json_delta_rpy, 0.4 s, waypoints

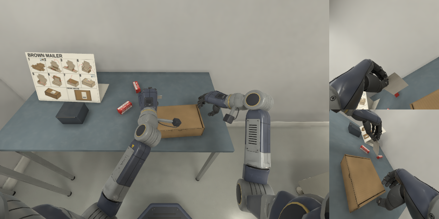R 535 -192 180, 21 11 -97, 69 69 23, 41, tips 15 19 125, 21 75 125, 4 75 126, -12 75 122, -27 77 109. L 574 53 230, 75 5 -66, -66 -4 -75, 0, tips 15 -43 124, 21 -54 125, 5 -53 125, -12 -51 120, -28 -51 110. Base. Head 0 50. Camera 109 0 691, 64 0 -77, 0 -100 0

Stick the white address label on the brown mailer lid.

{"right": {"position": {"x": 37.4, "y": -44.8, "z": 2.6}, "rotation": {"roll": -10.5, "pitch": -2.6, "yaw": 11.6}, "grip": 0.44, "thumb": {"thumb_x": 0.1, "thumb_y": -0.9, "thumb_z": 0.0}, "index": {"index_x": 0.0, "index_y": 0.5, "index_z": 0.0}, "middle": {"middle_x": 0.0, "middle_y": 0.5, "middle_z": 0.0}, "ring": {"ring_x": 0.0, "ring_y": 0.5, "ring_z": 0.0}, "little": {"little_x": -0.1, "little_y": 0.5, "little_z": 0.0}}, "left": {"position": {"x": -9.5, "y": -98.4, "z": -19.3}, "rotation": {"roll": 0.2, "pitch": -6.8, "yaw": 0.7}, "thumb": {"thumb_x": 0.1, "thumb_y": -12.5, "thumb_z": -4.9}, "index": {"index_x": -0.9, "index_y": 9.6, "index_z": -3.9}, "middle": {"middle_x": 0.1, "middle_y": 7.6, "middle_z": -4.4}, "ring": {"ring_x": 0.0, "ring_y": -0.1, "ring_z": 0.0}, "little": {"little_x": 0.0, "little_y": 0.1, "little_z": 0.0}}, "base": {"forward": -0.1, "left": 0.1, "turn_left": 0.0}}
